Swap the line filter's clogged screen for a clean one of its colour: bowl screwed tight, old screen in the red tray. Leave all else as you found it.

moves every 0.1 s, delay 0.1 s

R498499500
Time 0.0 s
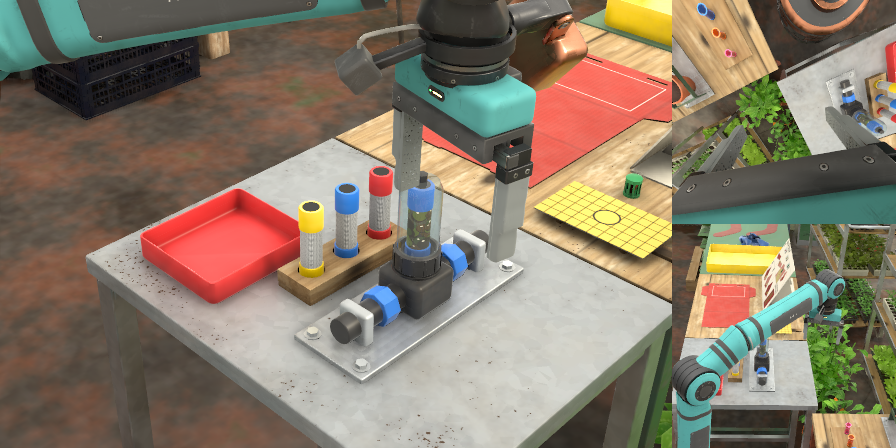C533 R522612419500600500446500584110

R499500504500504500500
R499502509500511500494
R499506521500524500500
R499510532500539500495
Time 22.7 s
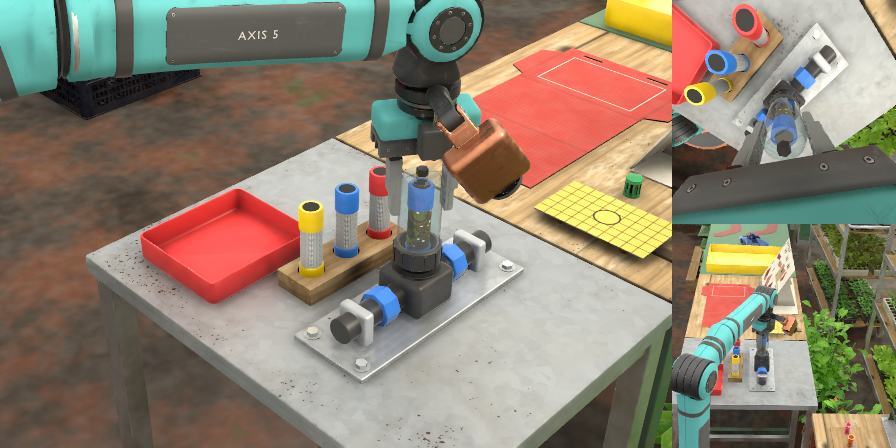C533 R524657493500600500598500519050

R498496499500451500500
R498496499500438500500
R498496500500433500500
R498496500500432500500
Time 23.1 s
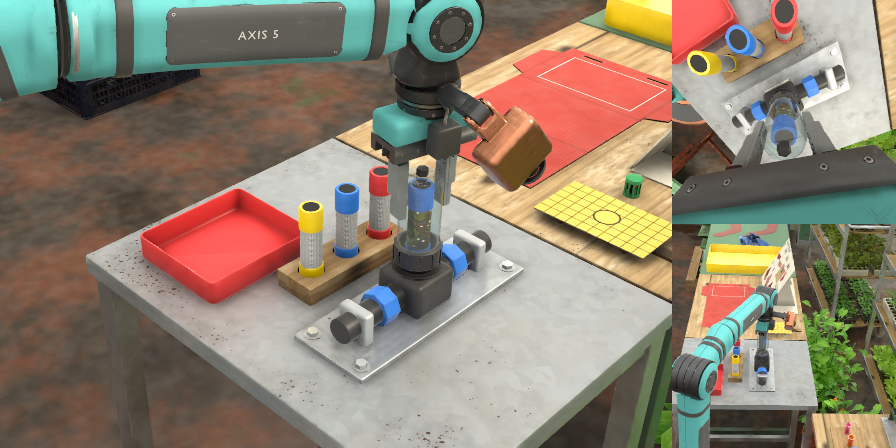C533 R524657493500600500580500560050

R498496500500431500500
R498496500500431500500
R498496500500431500500
R499496500500432500500
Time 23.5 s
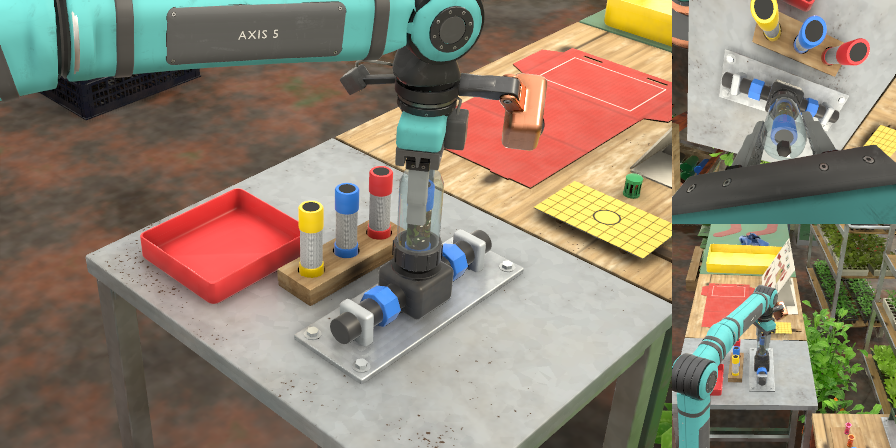C533 R524657493500600500512500599050

R499496500500432500500
R499496500500432500500
R498496500500432500500
R498496500501432500500
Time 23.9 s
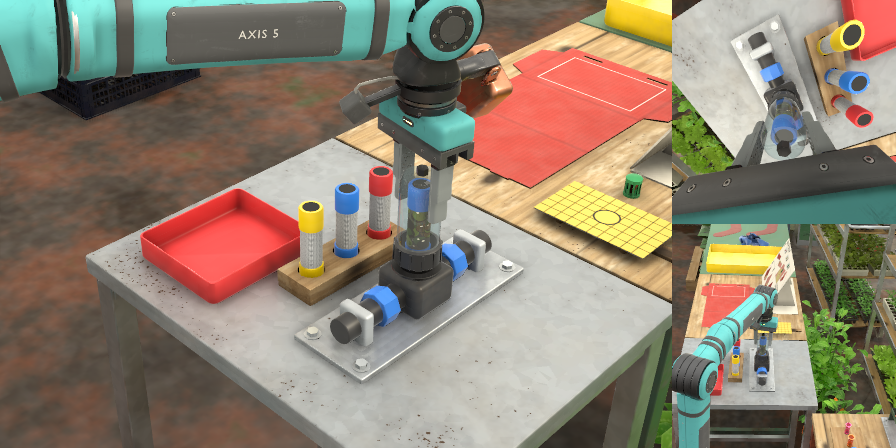C533 R524657493500600500436500577050

R498496500501432500500
R498496500500432500500
R498496500500432500500
R498496500500432500500
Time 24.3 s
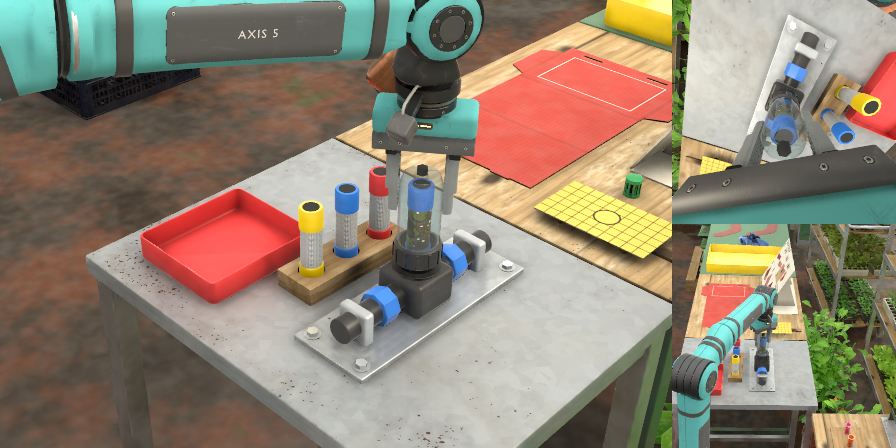C533 R524657493500600500400500506050

R498496500500432500500
R498496500500432500500
R498496500500432500500
R498496500500433500500
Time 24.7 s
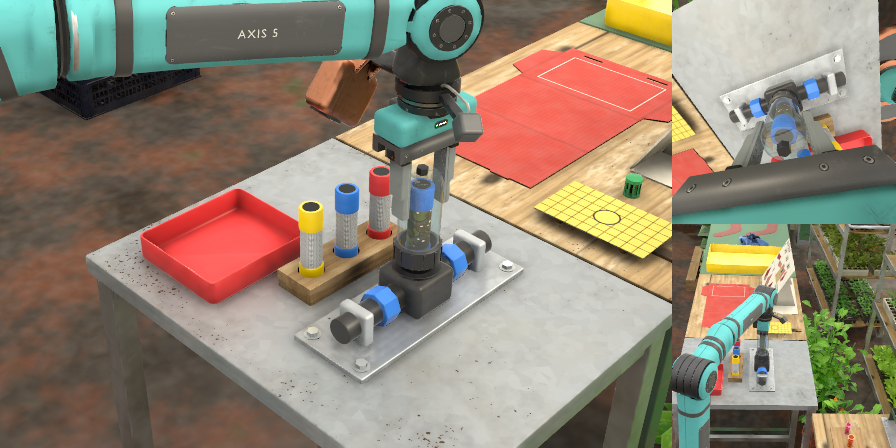C533 R524657493500600500427500431050

R499498500500435501500
R499499500500446501500
R499499500500461500500
R499499500500478500500
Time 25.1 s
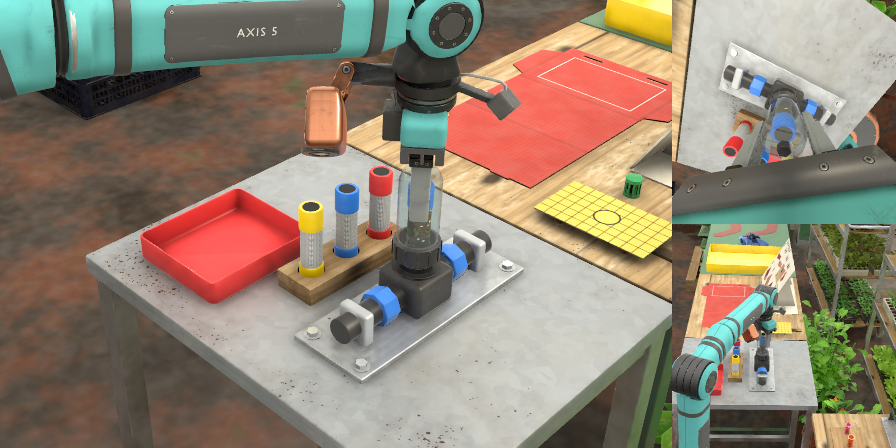C533 R524656493500600500496500400050

hold
hold
hold
hold
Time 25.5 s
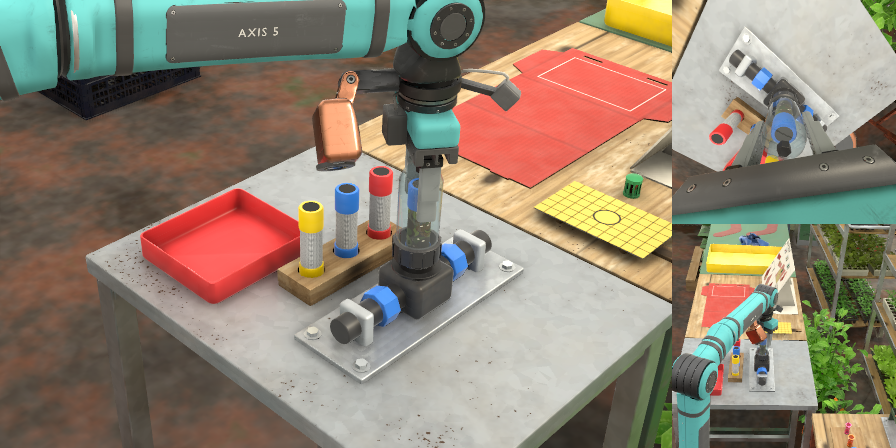C533 R524656493500600500515500401050

R499493500
R499485500
R499471500500504500500
R498458500500509500500
R499445500500520500500
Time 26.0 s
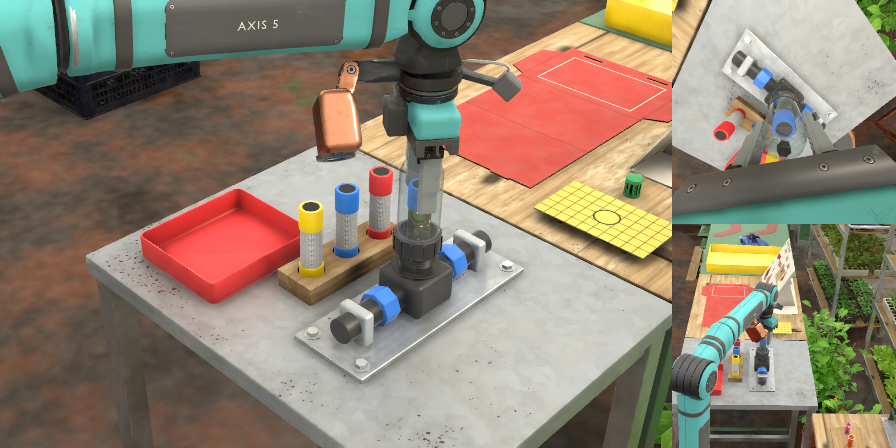C533 R524652493500600500514500401050

R499438499500530500500
R500440495500538500500
R502448488500543500500
R506464473500549500500
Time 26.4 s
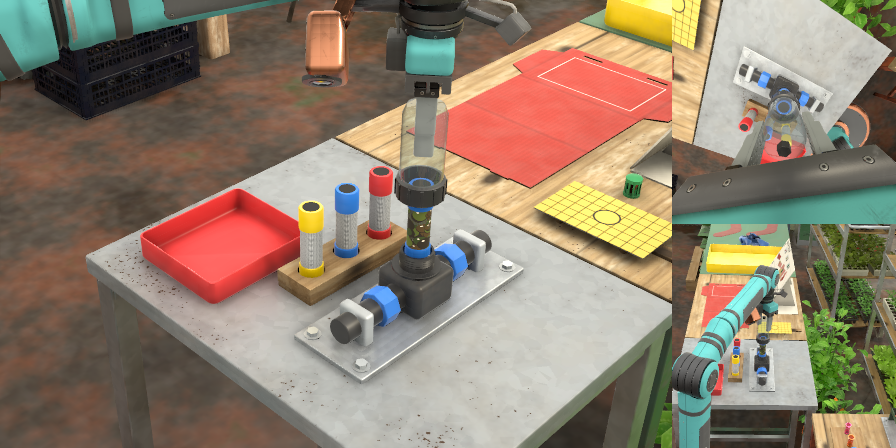C533 R524633493500600500484500401050

R510480460500555500500
R512494451500559500500
R512503449500560500500
R511513452499561500500
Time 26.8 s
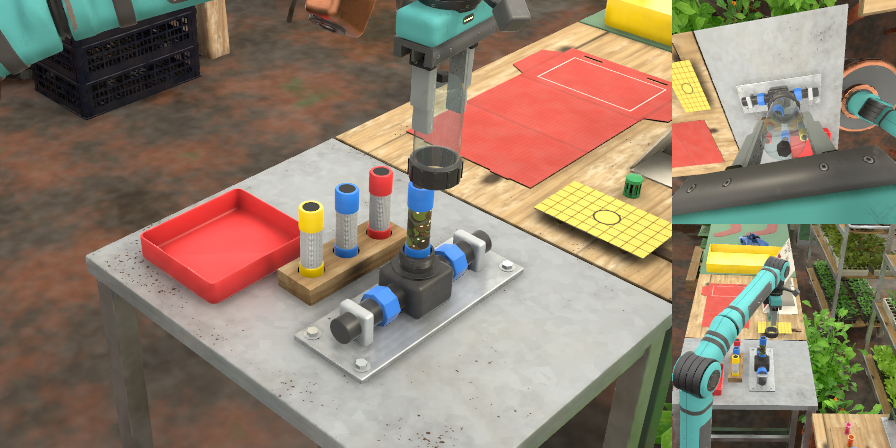C533 R527624482499600501429500430050

R510523456499561500500
R509534463499561500500
R507543470499561499500
R504552480499560499500
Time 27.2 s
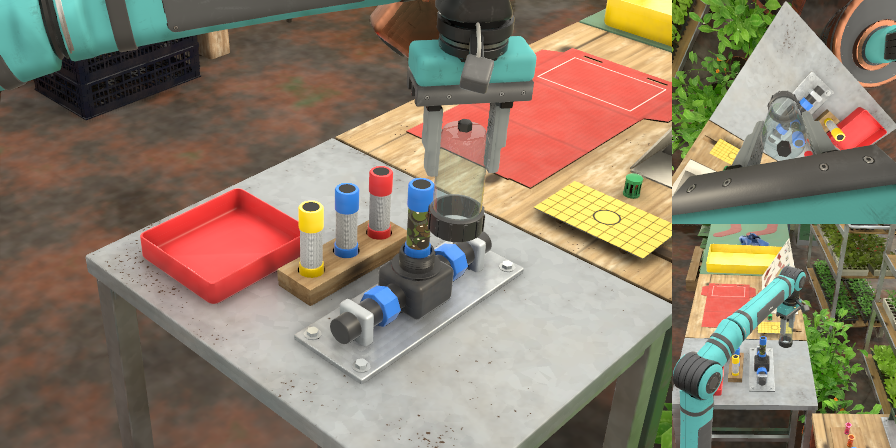C533 R531633465499600500400499505050

R502558488499558499500
R500563495500550500500
R499563498500541500500
R498556500500528499500
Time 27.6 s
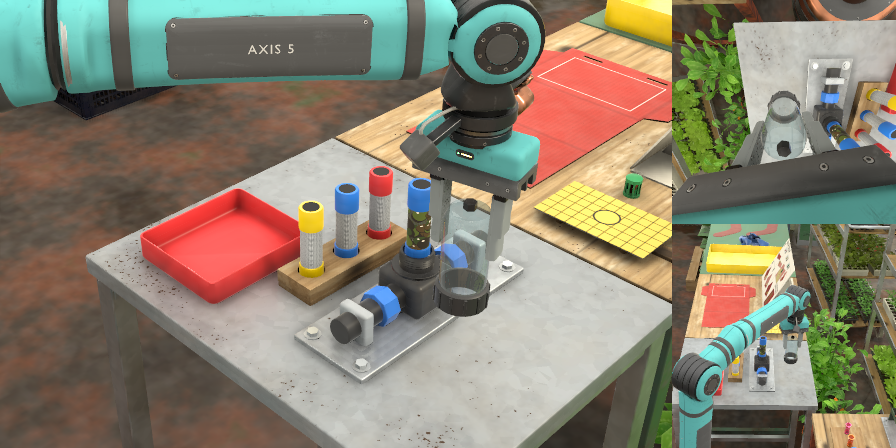C533 R533650460499600500420500561050

R498547500500517499500
R498535501500508499500
R499527501
R499520501
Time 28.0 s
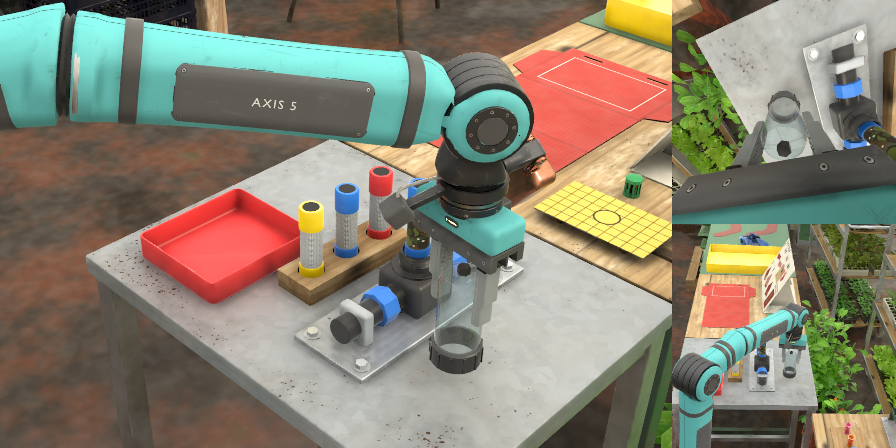C533 R532668460500600500439500579050

R499515500
R499509500
hold
hold
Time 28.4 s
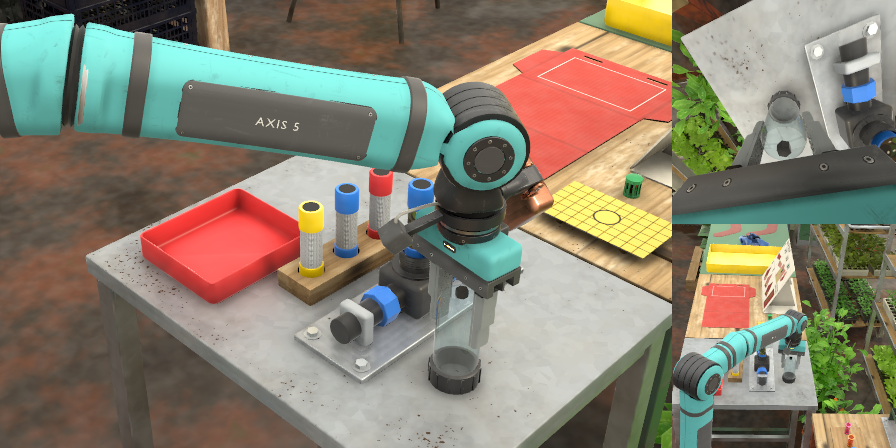C533 R532675460500600500440500580050

R499499500
hold
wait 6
R499499500500500500522
hold
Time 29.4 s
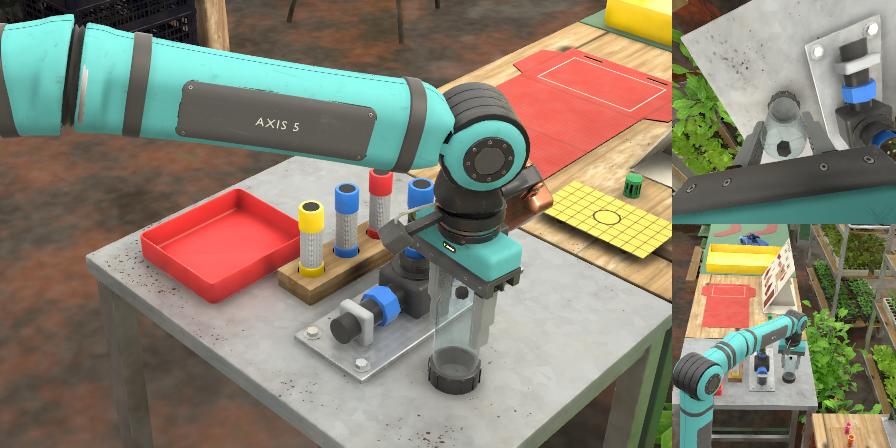C533 R532675460500600500440500580062

hold
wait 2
R499495500
R499490500
R498478500
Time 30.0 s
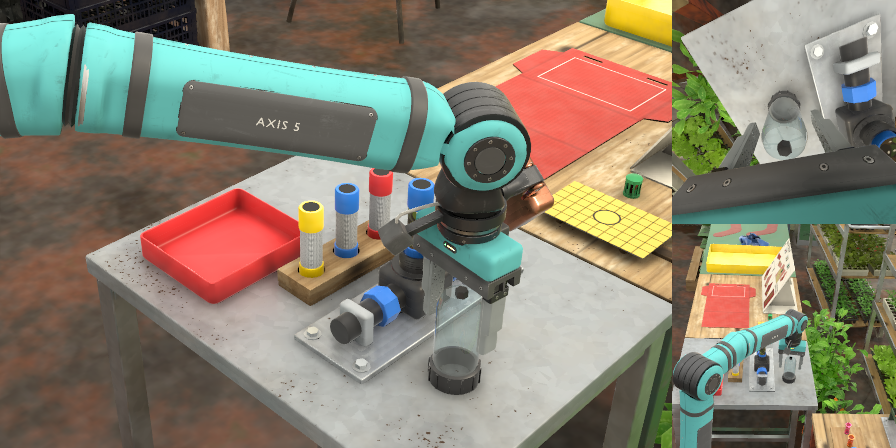C533 R533674460500600500440500580072

R498464500
R498449502500500499500
R497440505501501498495
R492441516502503495500
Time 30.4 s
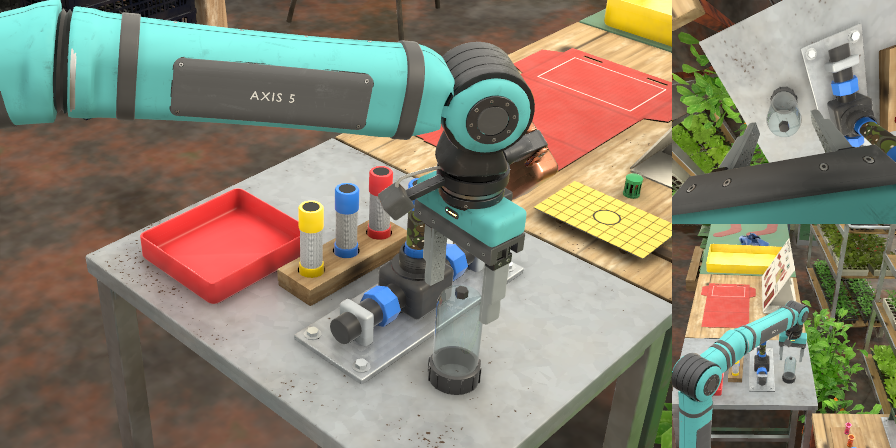C533 R532659461501600500440500580068

R485448529504506490492
R478462543507509484500
R473477553510512479493
R473489556513514476500
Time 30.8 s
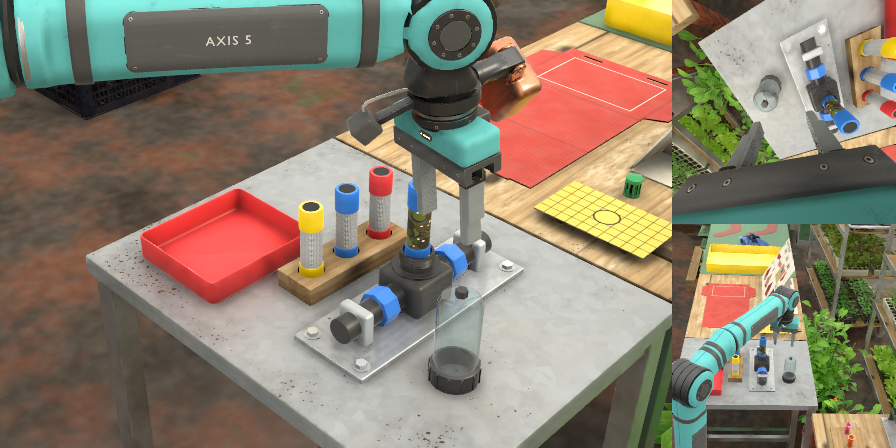C533 R528645471513599505446503584053

R475495554515515475497
R480499544514513478500
R486501531512510483500
R492502518508506490500
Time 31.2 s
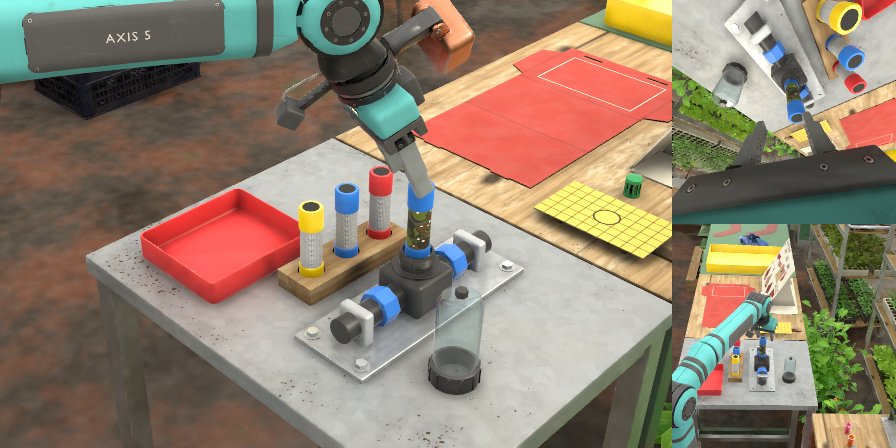C533 R520643488541590515462502592050

hold
hold
R499499500
hold
hold
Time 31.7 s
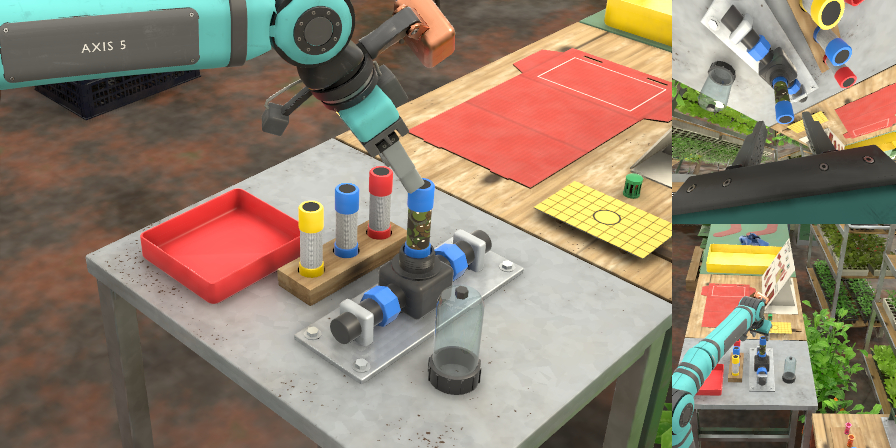C533 R519644491547586518465500594050

R501503501500500499500
R504508502
R509517504
R514524505
R517530506500499500500
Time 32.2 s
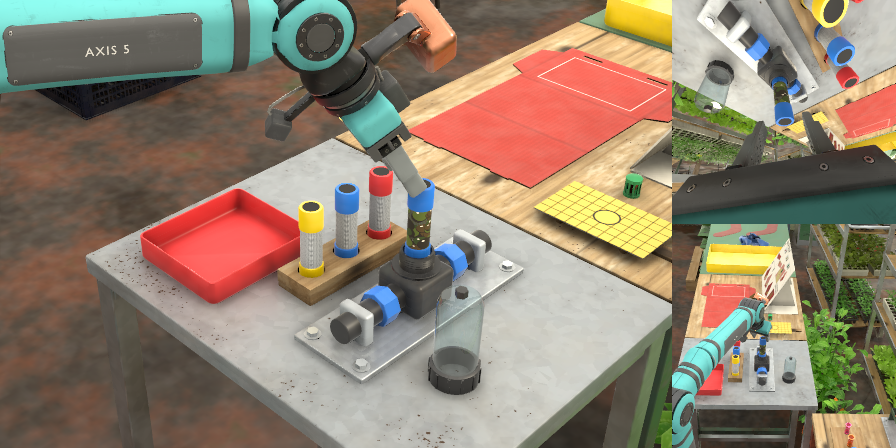C533 R520647492548586518465500594050

R517530506
R513524505
R508517503
R504509502
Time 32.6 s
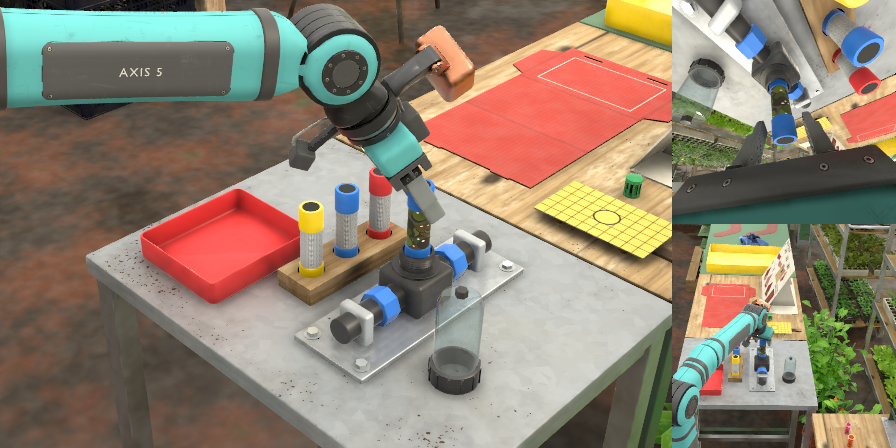C533 R526657494547586518464500593050

hold
hold
hold
R499498499500500500472
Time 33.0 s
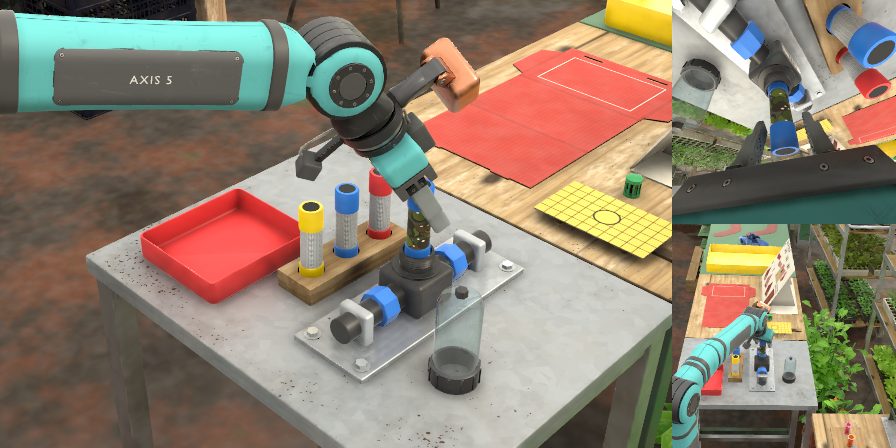C533 R527660495547586518464500593050

hold
hold
hold
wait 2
R499493500500500499490
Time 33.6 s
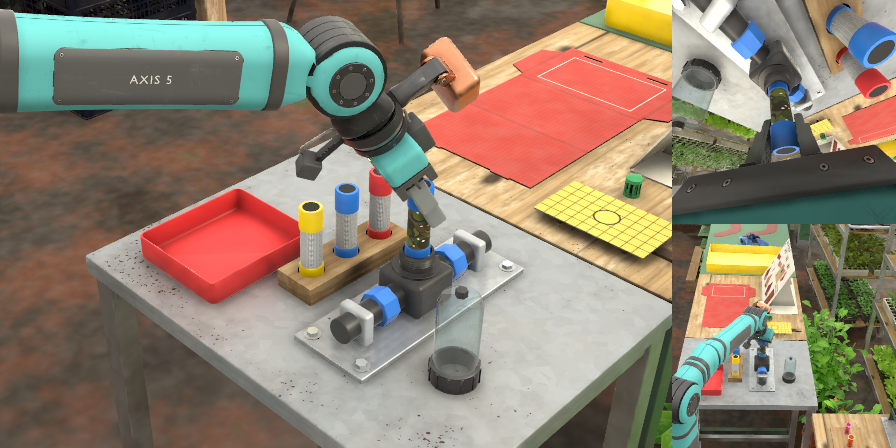C533 R527659495547586518464500593029

R499484500
R496470501
R490460503500499500500
R475457510500498500500
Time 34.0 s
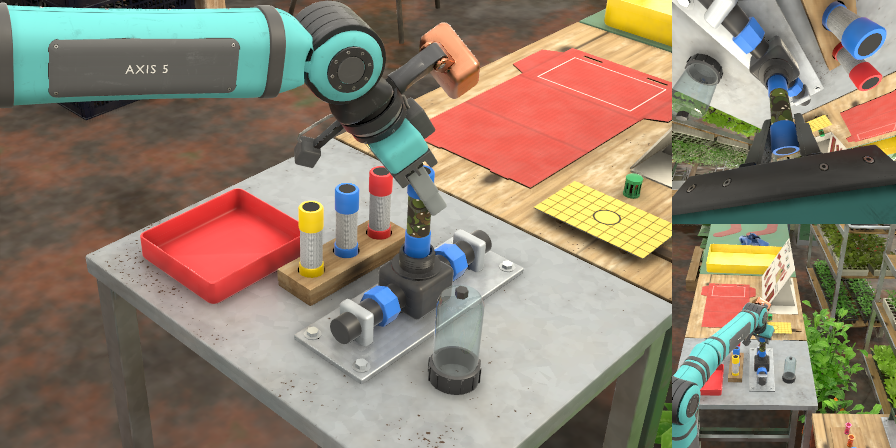C533 R527654495548586518464500593029

R459463518500495501500
R446474524500493501500
R439485527500490501500
R436494528500489501500
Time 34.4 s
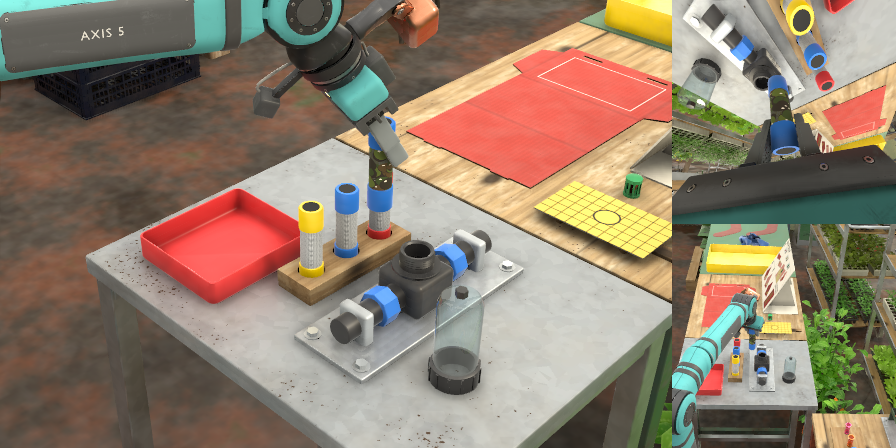C533 R513642501546586520459500591029

R434498529500487501500
R434500529500486501500
R434503529500485501500
R437511528501486501500
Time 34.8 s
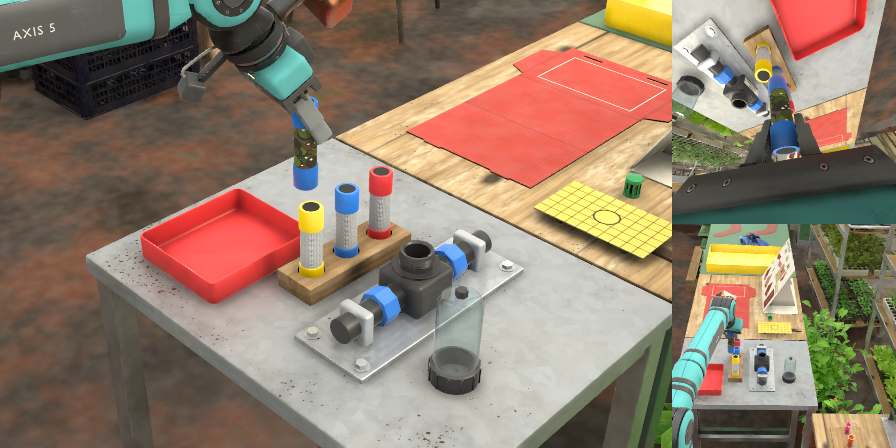C533 R491641511543586526446501584029

R441522526501487500500
R450538522501488500500
R460550517501489500500
R473557511501492500500
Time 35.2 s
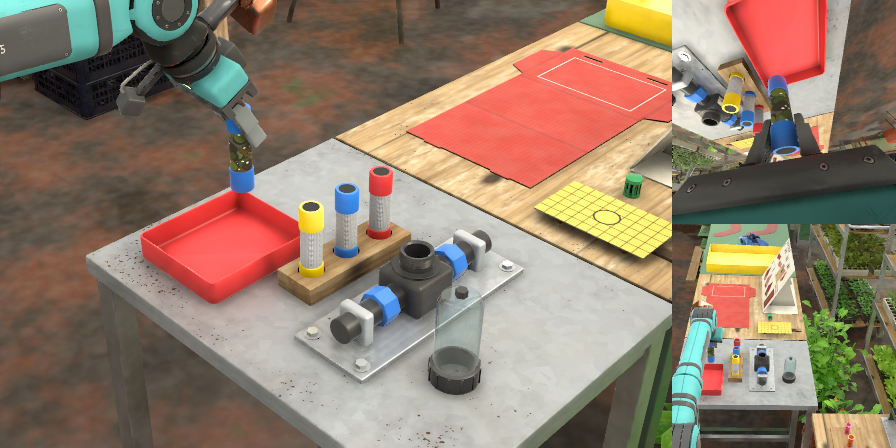C533 R471652520538586534433501574029

R483557507501494500500
R492548503
R496537501
R499525500
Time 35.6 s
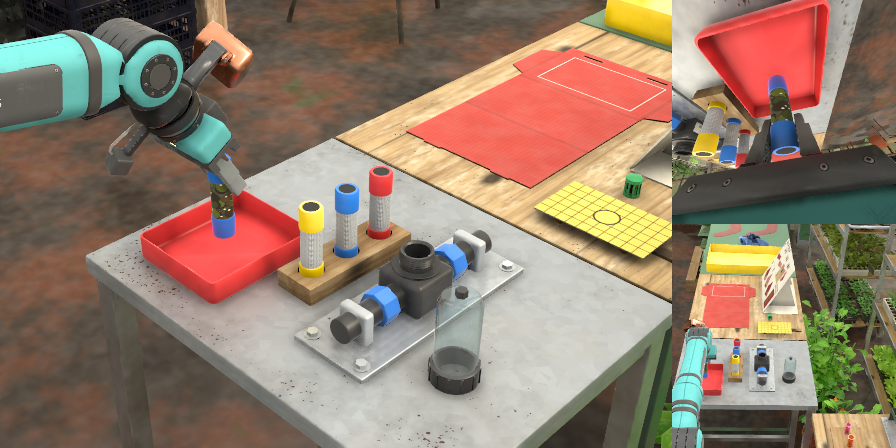C533 R467668522536586536429500571029

R499518500
R499510499
R499504499
hold
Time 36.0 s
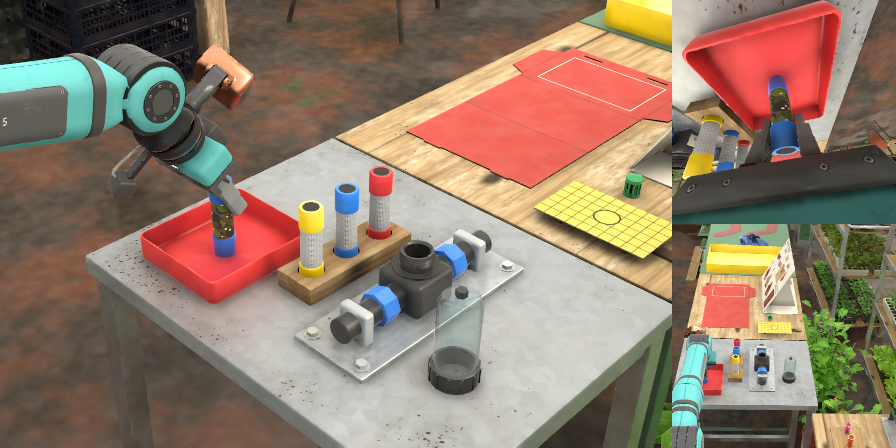C533 R467674522536586536429500570029

hold
R499499500500500500500
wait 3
R500499499500500500521
hold
hold
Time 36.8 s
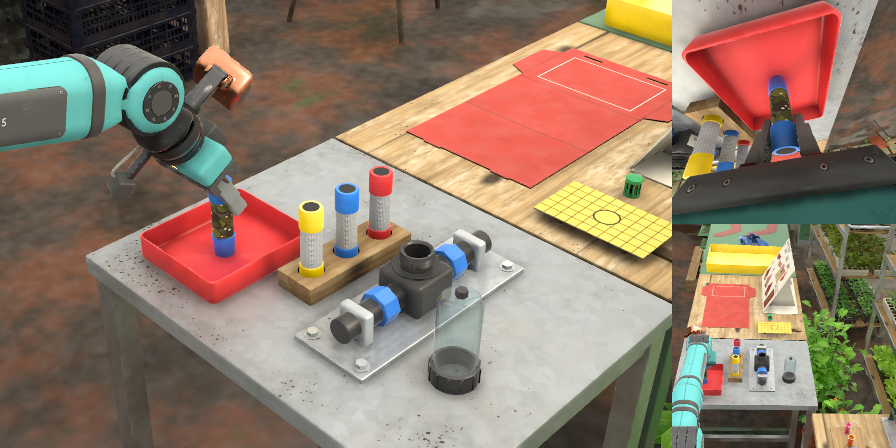C533 R467674522536586537429500570030

hold
hold
R498495499
R498490499
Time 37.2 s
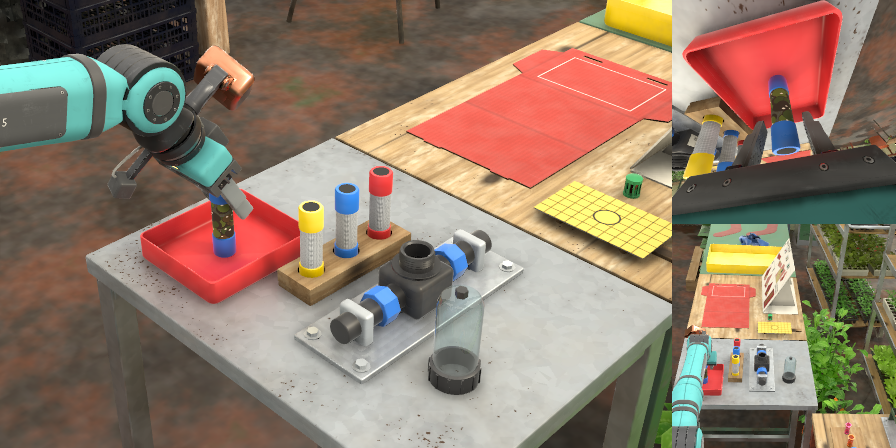C533 R467674522536586536429500570050

R497478497
R497466496
R499458494
R505459493
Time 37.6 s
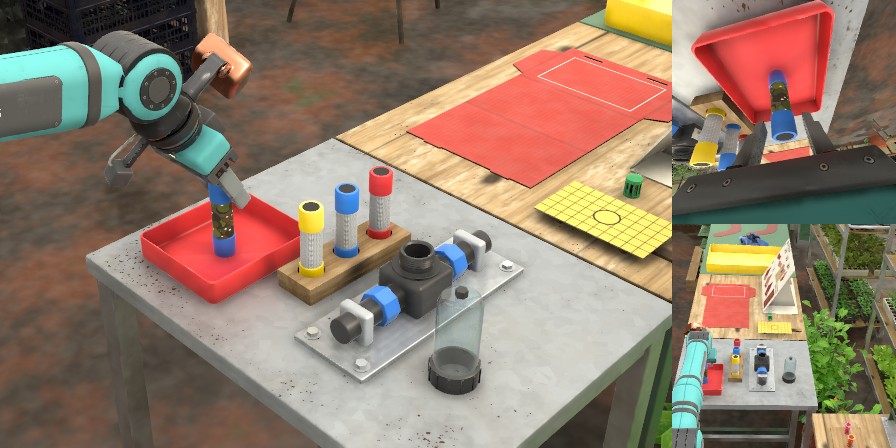C533 R466668522536586536429500570050

R520467490499502501500
R537476486499505501500
R552486483499508501500
R559493481500511500500
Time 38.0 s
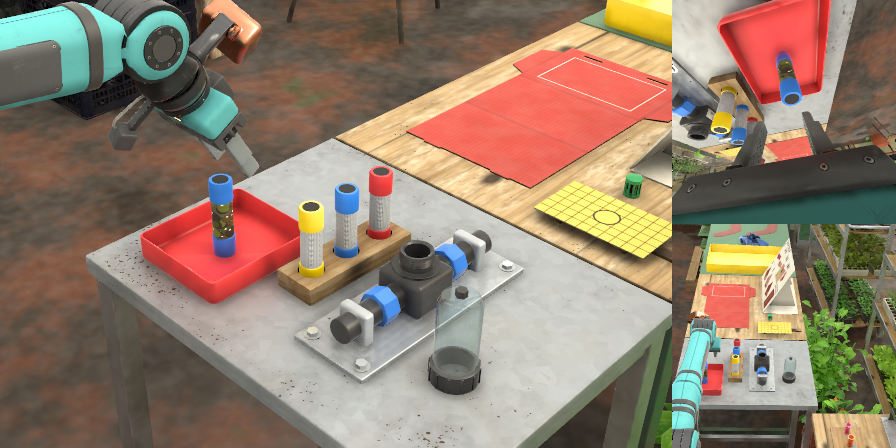C533 R471656518536586535430500572050

R558500481499513500500
R553503482499514499500
R540506486499512499500
R526507490500509499500
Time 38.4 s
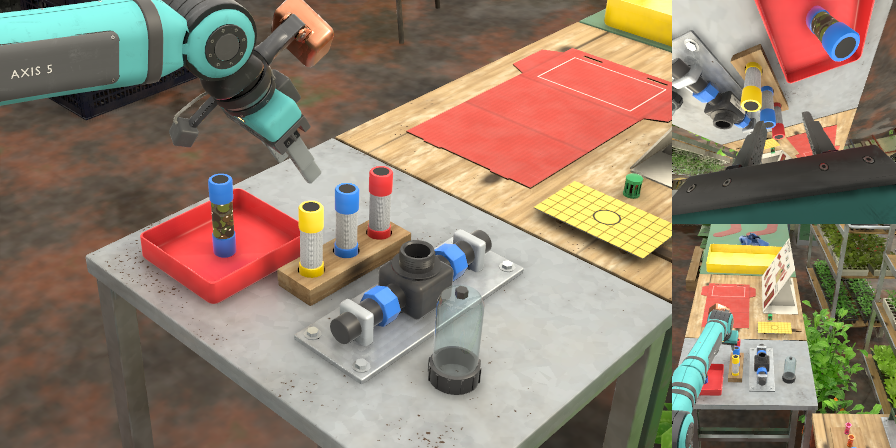C533 R491655512540587530441500581050

R512505494
hold
R501500499
hold
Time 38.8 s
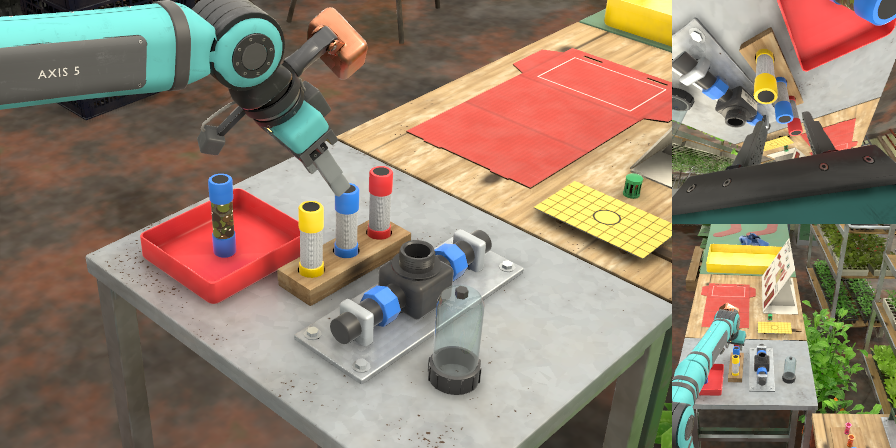C533 R498657510543587526447500585050

hold
R502503501500501500500
R505508503
R510518506
R514526508
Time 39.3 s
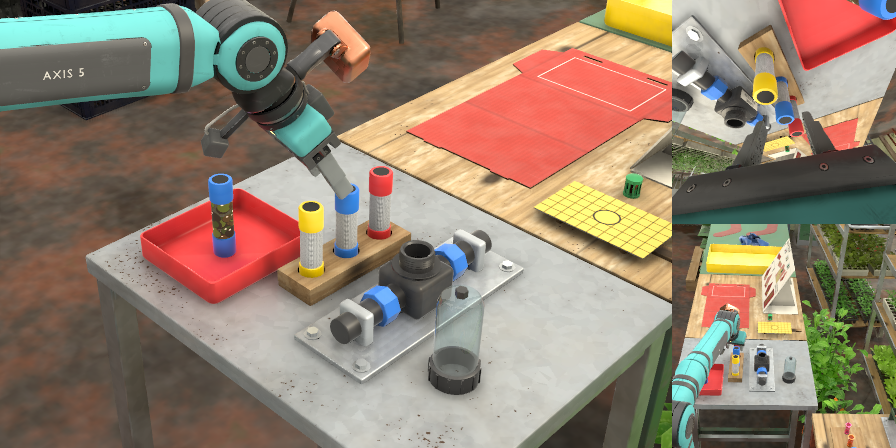C533 R499659510543587526448500586050

R516531509
R516532509
R513526507
R509518505
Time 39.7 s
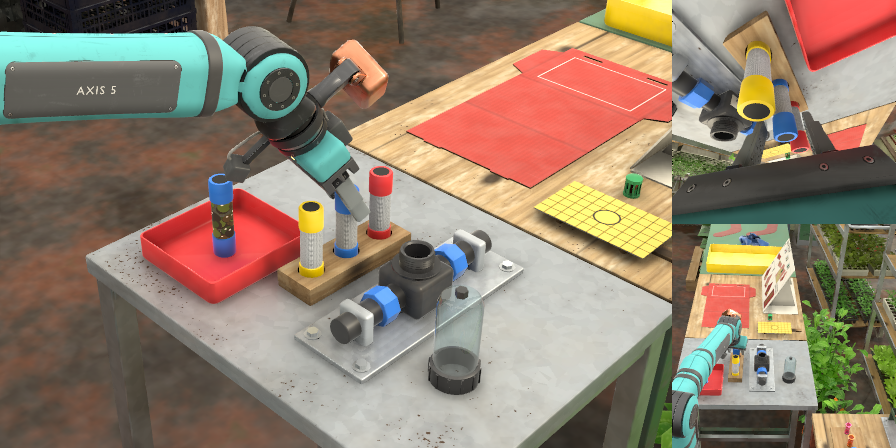C533 R506671514543587526448500586050

R504509502
hold
hold
hold
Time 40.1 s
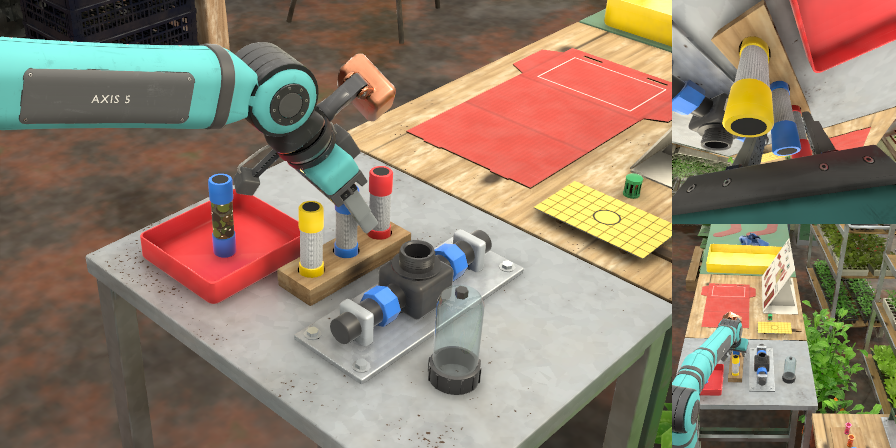C533 R507673515543587526448500586050

R499499500500500500472
hold
hold
hold
hold
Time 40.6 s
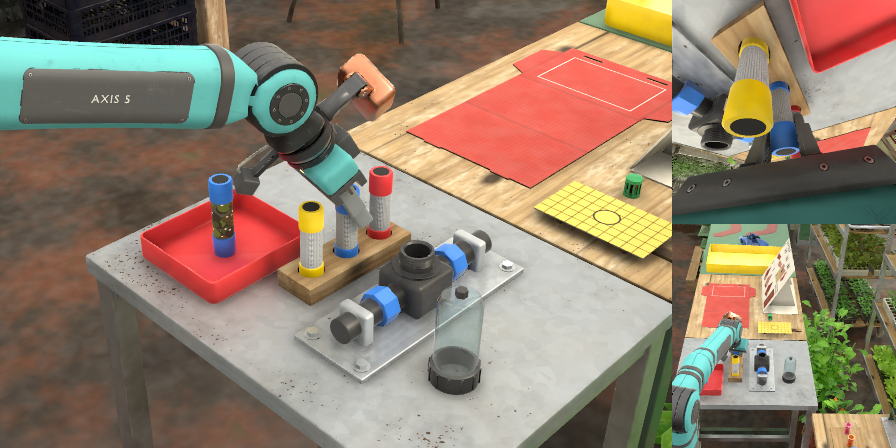C533 R507673515543587526448500586029

hold
R500499499500500500490
hold
hold
R499499500
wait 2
R499494499
R499487499
